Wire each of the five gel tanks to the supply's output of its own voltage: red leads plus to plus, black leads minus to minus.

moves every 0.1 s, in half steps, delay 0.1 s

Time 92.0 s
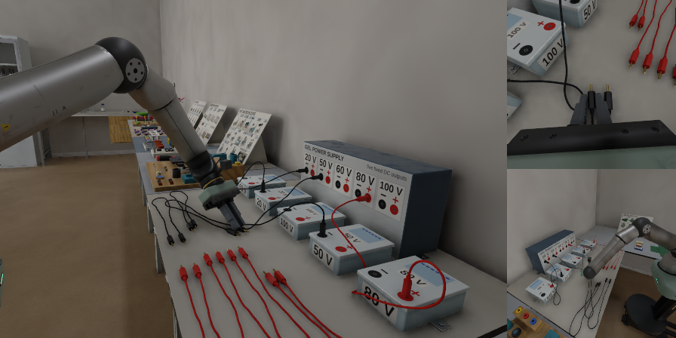C515 R493592442556572460441500419012e436492400

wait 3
R500492500
R500482500
R506464502500494500500
R513446502500488500500
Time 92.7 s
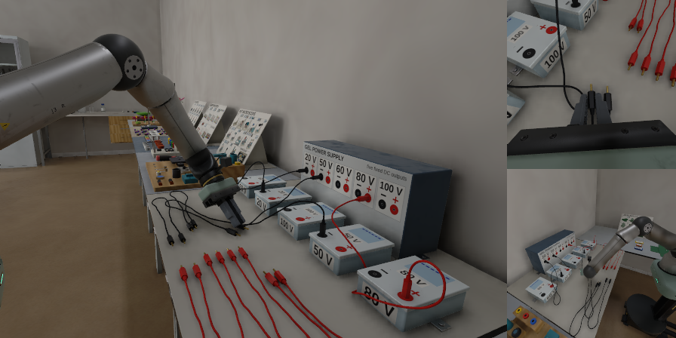C515 R494588442557572461443500418012e436489399

R521426502500480500500
R527414503500474500500
R530406505500470500500
R534404506498466499500e498438446
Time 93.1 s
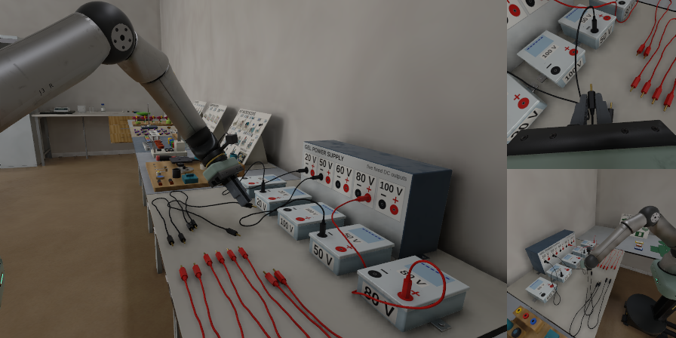C515 R500569442563572472459500409012e434476390

R539408507498464499500
R545416508499466502500
R555434515499466502500
R569454522500464500500
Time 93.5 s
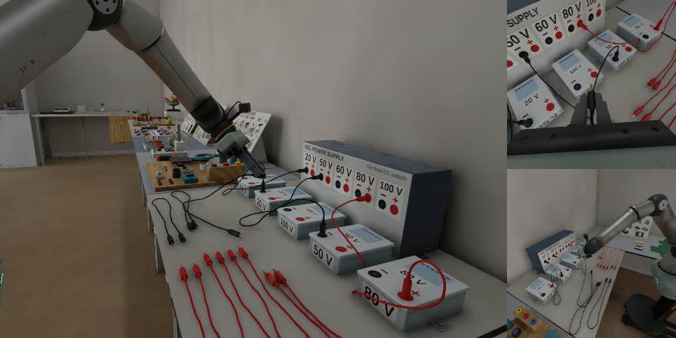C515 R510551445568572489485499401012e435466379

R583476526500464500500
R593490530500464500500
R594506531501464498500
R589522528501464498500
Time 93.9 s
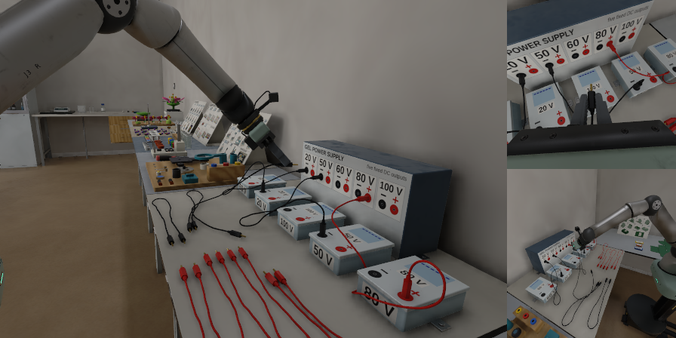C515 R529548451569572507513498401012e444471376

R584538525500466500500
R578552520500468500500
R567556518501472498500
R558552514501480498500
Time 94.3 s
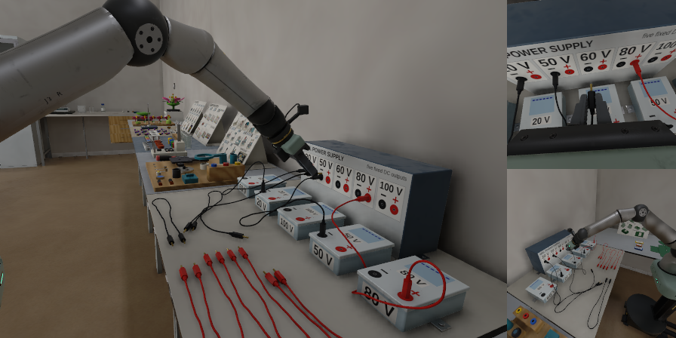C515 R546558455565572523536497407012e457484374

R543540514502488501500
R531530511502494501500
R519518508
R511510505
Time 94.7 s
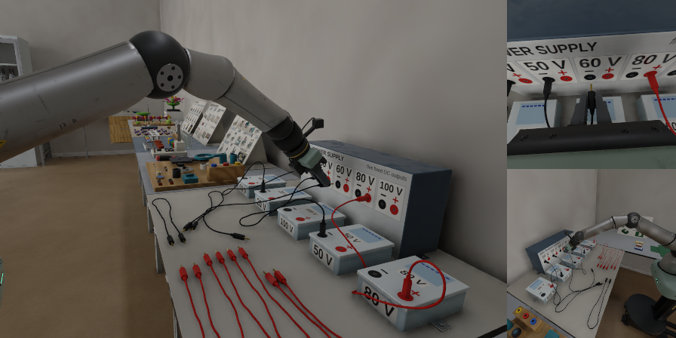C515 R554565458563572527541498409012e462494375

R505504503
hold
hold
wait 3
R505498503
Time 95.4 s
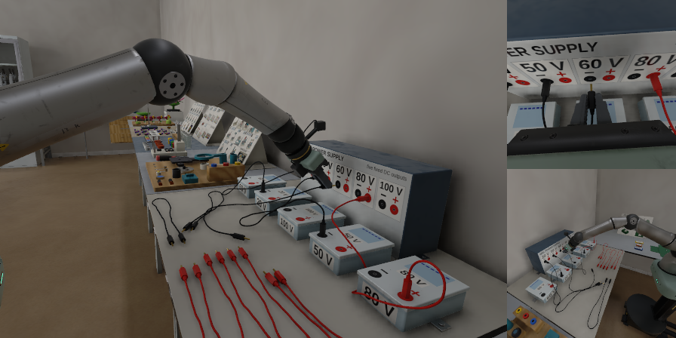C515 R554565458564572527541498409012e463495375

R510496507500498500500
R510498507
R511500505
R511500505
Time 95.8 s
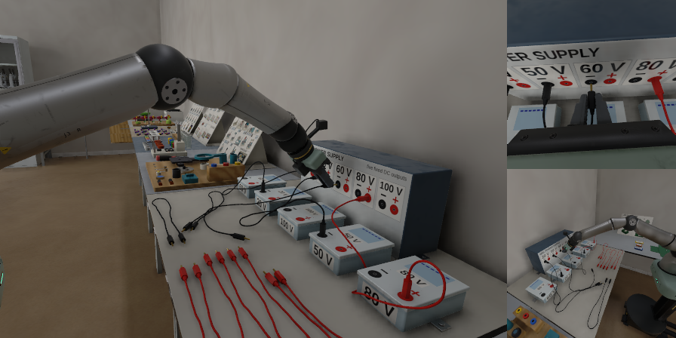C515 R556565459563572528542498409012e464499376

R509500504
hold
hold
hold
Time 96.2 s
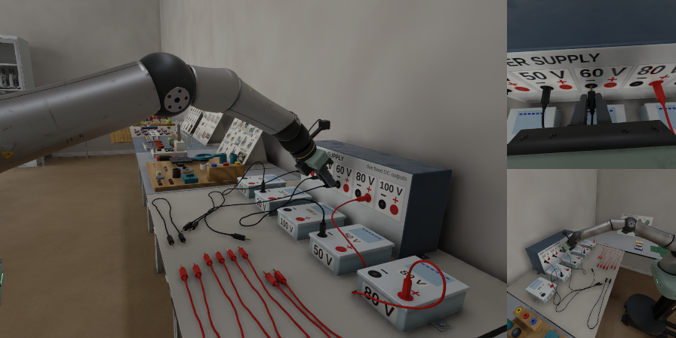C515 R557565460563572528542498409012e464500377

R508500503
R514500504
R517498507
R517498507
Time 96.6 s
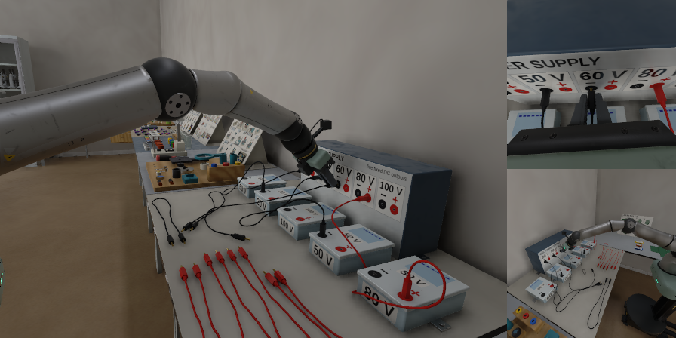C515 R559565461563573528542498409012e464503378

R520496506
R523496505
hold
R513496502502500494500
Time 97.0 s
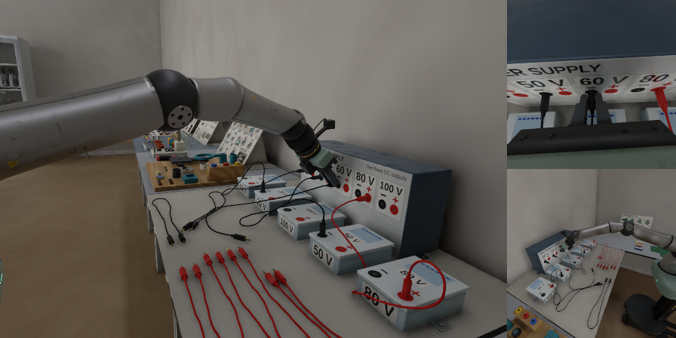C515 R560565461562574527542498409012e465506379

R506498502
R498500499
R497500498
R497500498500500500500
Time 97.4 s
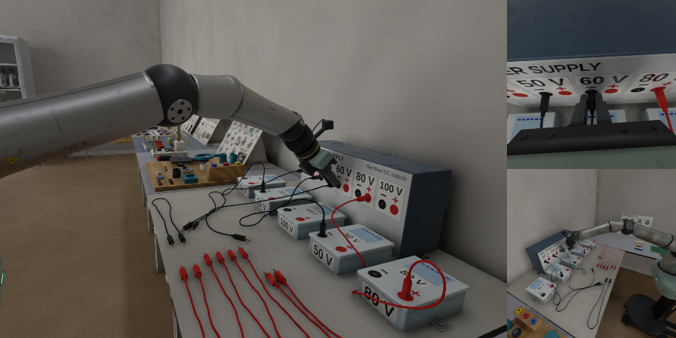C515 R560565461564572528542498409012e464504378

hold
hold
hold
R498500499499500502510
R497500498499500502506
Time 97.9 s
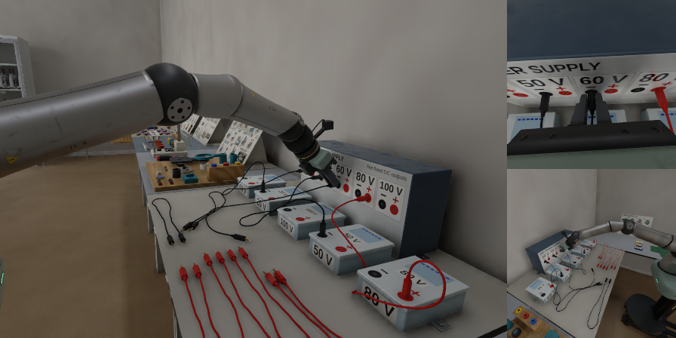C515 R560565461563572528542498409012e465504378

hold
R500498500
hold
R496496499
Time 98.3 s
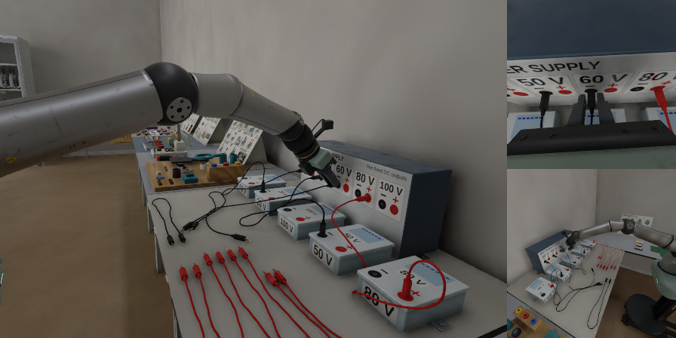C515 R560565461563572528542498409018e464504378

R491492496
R481482492500502500500
R468474486500506500503
R449462479500510500500e473424482
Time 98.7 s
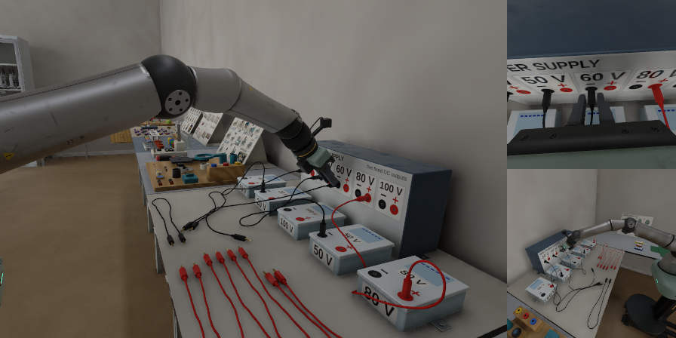C515 R557562460563572527541498409018e462496376

R434458473500516500500e461412483
R423460468500522500500e449412490
R415466465500526500500
R411476460500528500500
